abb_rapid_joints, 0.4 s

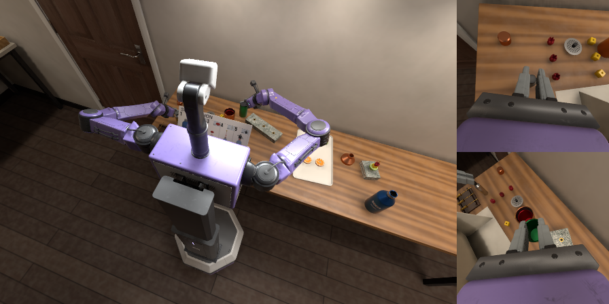R joints 101 37 69 95 98 37 -22, 593 -21 237, 32 62 -72, 88 -47 0, 23. L joints 94 93 55 118 40 26 29, 493 388 106, 67 -16 -72, -24 -97 0, 17. Torso joints 834. Base. Camera -336 -223 1204, 51 15 -85, 33 -94 3
T_ROB_R: MoveAbsJ [101.1,37.1,69.3,94.7,97.8,37.1,-22.5], vmax, fine, tool0;
T_ROB_R: g_MoveTo 22.9;
T_ROB_L: MoveAbsJ [94.5,93.2,55.0,117.8,40.3,26.4,29.4], vmax, fine, tool0;
T_ROB_L: g_MoveTo 17.4;
Set_torso [834.3];
Set_base [0.0,0.0,0.0];

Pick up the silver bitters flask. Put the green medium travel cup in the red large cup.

T_ROB_R: MoveAbsJ [100.8,24.8,69.0,88.1,94.4,35.1,-12.7], vmax, fine, tool0;
T_ROB_R: g_MoveTo 26.2;
T_ROB_L: MoveAbsJ [94.5,93.3,55.0,117.8,40.3,26.4,29.4], vmax, fine, tool0;
T_ROB_L: g_MoveTo 9.7;
Set_base [0.2,0.0,0.0];
